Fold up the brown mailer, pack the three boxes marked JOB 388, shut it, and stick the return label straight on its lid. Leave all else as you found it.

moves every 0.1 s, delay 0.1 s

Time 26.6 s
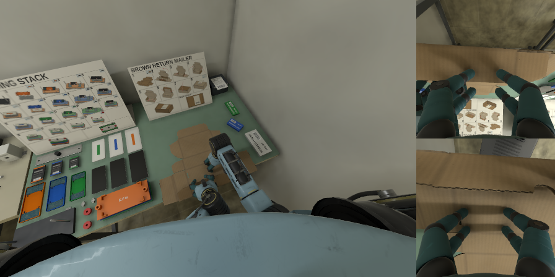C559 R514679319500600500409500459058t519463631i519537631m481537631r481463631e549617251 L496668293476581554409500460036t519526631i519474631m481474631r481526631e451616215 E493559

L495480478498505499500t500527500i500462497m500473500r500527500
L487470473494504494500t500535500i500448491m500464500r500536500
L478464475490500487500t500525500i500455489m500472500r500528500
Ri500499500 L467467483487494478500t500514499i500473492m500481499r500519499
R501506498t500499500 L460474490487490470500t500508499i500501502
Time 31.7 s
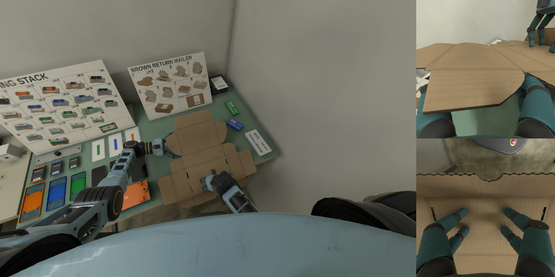C559 R509678299489596527406499466060t519462631i519538631m481535630r481462631e560615225 L469663339595521524511548413112t518565631i519434631m481434631r481566631e431608265 E493559

R498508506479500491500r500502501 L502511497
R499509506479501491500m500504502 L503511495t501503500
R499509505484501493500 L505506491t502503500
Rm500505502r500503501 L507498486
L508494481t503502499
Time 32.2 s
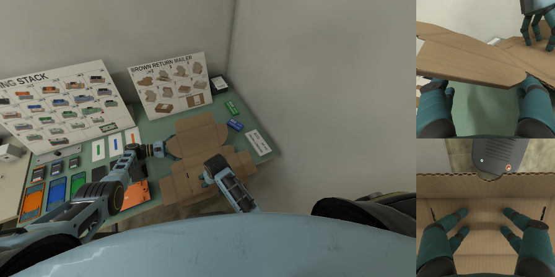C559 R509678300499600503406500466059t519462631i519537631m481535630r481462631e552617236 L470667337595521524511548413112t517565632i519434631m481434631r481566631e432609263 E493559

Rm500505502 L509492478t503502499
R501507500498500499500r500503501 L510494476
Rr500503501 L510497476t503504498
Rm500505502r500503501 L509499477t503504498
L507501480t503505498
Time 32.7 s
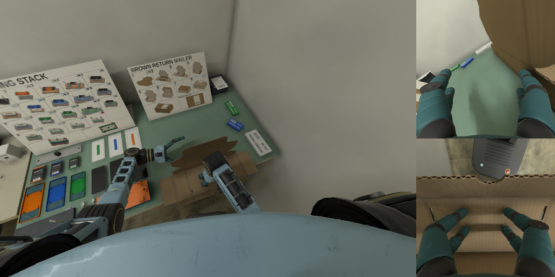C559 R508678300499600501406500466059t519463631i519538631m481537631r481463631e552617236 L473665329595522524511548413112t518564632i519434631m481434631r481566631e433614251 E493559

Rm500505501 L505501485
Lt502507497
Rr500503500 L503501494t501509496
Rm500505500 Lt501511495
Rt500501500 Lt501512495
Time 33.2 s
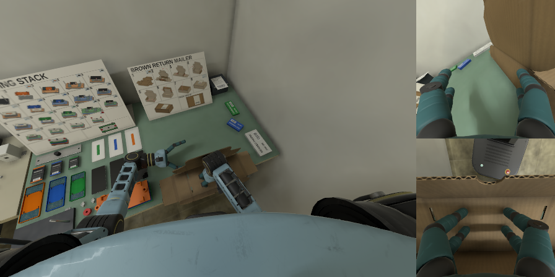C559 R508678300499600501406500466059t519463631i519537631m481537632r481463631e552617236 L474665325595521524512548413110t519561633i519434631m481434631r481566631e433616246 E493559

Lt501513495
Rr500503500 Lt501513495
Lt501513494
Lt501513494
Rt499500500 L500501500t500502497i500506500m500506500r500494500
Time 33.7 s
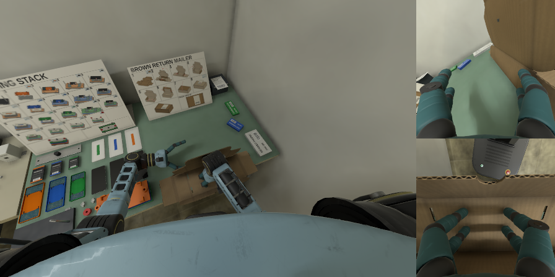C559 R508678300500600500406500466059t519463631i519538631m481537631r481463631e552617237 L474665325595521524512547413112t519563632i519434631m481434631r481566631e433616246 E493559

Ri500499499 L494503516t500492499i500512500m500512500r500488500
Rm500504500 L485504533t499490499i500512500m500512500
L469506532t499489500i500511500m500511500r500489500
Rt500500501 L453506519500500501500t499496500i500504500m500504500r500496500
Ri500500501 L441503498499500505500t500496500i500504500m500504500r500496500
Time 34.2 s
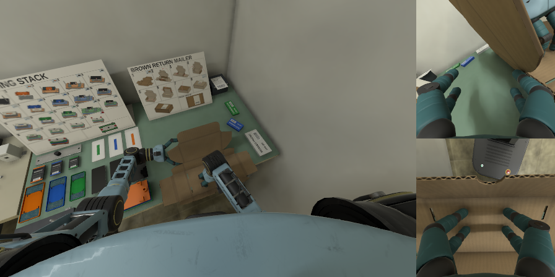C559 R508678300500600501406500466057t518463631i519537630m481538631r481463631e551617237 L468667333595520524512547413088t518551631i519447631m481447631r481553632e432612257 E493559

L439499483498500510500i500503500m500504500r500497500
L453496475496499520500
Ri500501500 L471493474494499528500t500497500i500505500m500505500r500496500
L487489474493498534500t500490500i500514500m500513500r500486500
Rr500501500 L496486472492498541500t500497500i500504500m500504500r500496500
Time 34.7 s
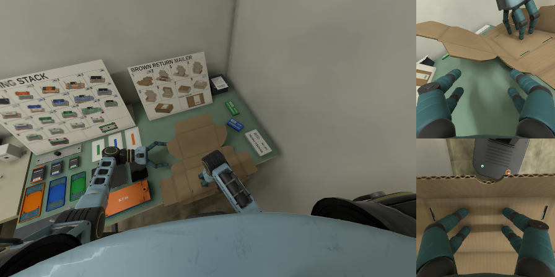C559 R509678300500600500406500466057t518463631i519536631m481537631r481464631e552617237 L449667327588543523502544410080t518548631i519452631m481452631r481549632e422612250 E493559

L501484471492498546500t500502500i500498500m500498500r500501500
L503484469491498549500t500506500
Ri500502500 L504484470491498551500
Ri500502501 L503485470491497552500
Rt500501500m500503501 L501486473492497549500
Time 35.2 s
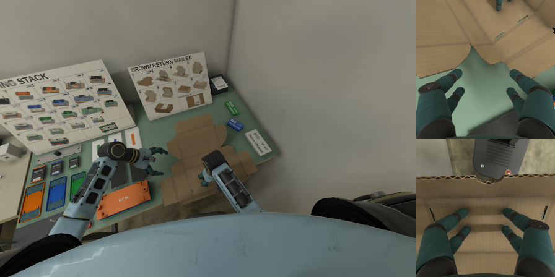C559 R509678300501600500406501466058t518463631i519536631m481537631r481464631e551617238 L448663313536592514479523405080t518548631i519452632m481452632r481548632e412610231 E493559

Ri500502501r500500501 L500489482495497535500
Rr500499500 L499492491497498520500
Rm500503500r500499500
Rt501500500i500502500
hold
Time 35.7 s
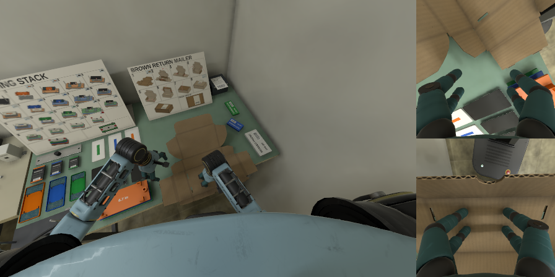C559 R508678300500600500406500466058t518463631i519537631m481538631r481464631e551617237 L447660308506599510476511404080t518549631i519452632m481452632r481548632e411610233 E493559

hold
Rr500499500
Rt500501500
L501500501
Ri500503501
Rr500498501
Rm500502501
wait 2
Rm500502500r500498500 L506513502
Ri500504500 L511526503500499500500
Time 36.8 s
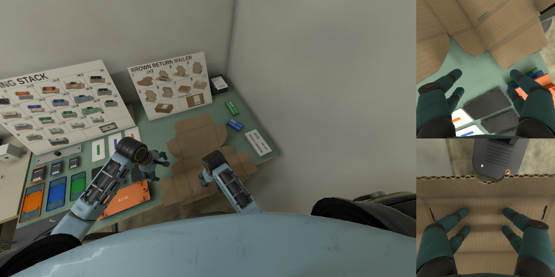C559 R508678300500600500406500466058t519463631i519536631m481538631r481464631e551617237 L447661308506599510476511403080t518549631i519452632m481452632r481548632e412610234 E493559

Rr500497500 L512538503
L510540501
Rm500501500 L511530493
L514517485
Ri500504501 L518505479
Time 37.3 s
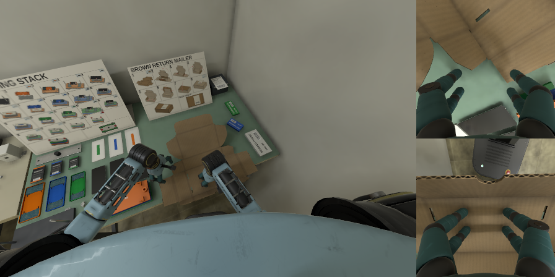C559 R508678300500600500406500466058t519463631i519536631m481538631r481464631e551617237 L451673307506599510477511403080t518549631i519452632m481452632r481548632e416612233 E493559

L520498477
Ri500505501 L521495478
L522492481
Rm500501501r500497501 L525491486i500501500
L526490492
